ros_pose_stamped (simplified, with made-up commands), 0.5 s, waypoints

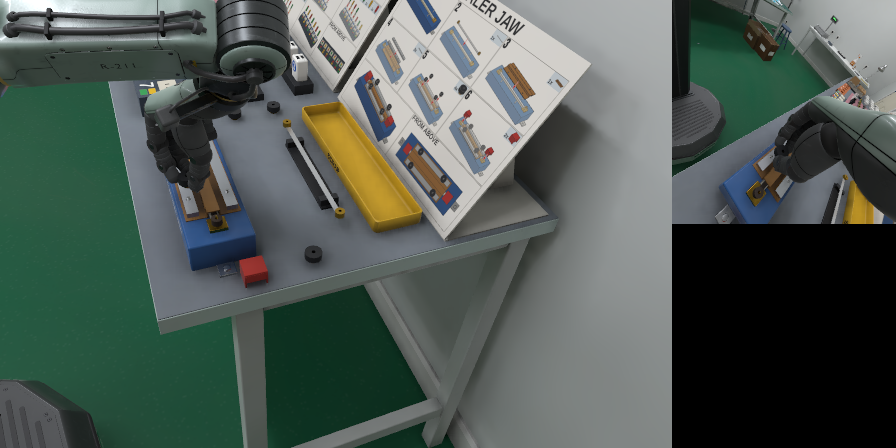R 531 -107 899, 0 0 -100, -26 97 0, 14, tips 19 41 148, 30 73 149, 8 74 149, -13 52 68. Base. Camera 375 -690 1361, 42 60 -68, 86 -51 7
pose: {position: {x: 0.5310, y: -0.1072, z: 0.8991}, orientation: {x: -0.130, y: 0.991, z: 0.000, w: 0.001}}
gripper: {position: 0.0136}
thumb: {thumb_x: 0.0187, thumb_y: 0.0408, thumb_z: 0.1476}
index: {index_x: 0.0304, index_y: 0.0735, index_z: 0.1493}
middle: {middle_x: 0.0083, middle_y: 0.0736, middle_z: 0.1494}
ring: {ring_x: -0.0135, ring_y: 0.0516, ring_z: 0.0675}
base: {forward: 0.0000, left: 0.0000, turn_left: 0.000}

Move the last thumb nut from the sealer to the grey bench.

pose: {position: {x: 0.5644, y: -0.1317, z: 0.9049}, orientation: {x: 0.130, y: 0.992, z: 0.000, w: -0.002}}
gripper: {position: 0.0005}
thumb: {thumb_x: 0.0228, thumb_y: 0.0709, thumb_z: 0.1356}
index: {index_x: 0.0284, index_y: 0.0573, index_z: 0.1433}
middle: {middle_x: 0.0070, middle_y: 0.0603, middle_z: 0.1431}
ring: {ring_x: -0.0134, ring_y: 0.0517, ring_z: 0.0675}
base: {forward: -0.0002, left: 0.0000, turn_left: 0.000}
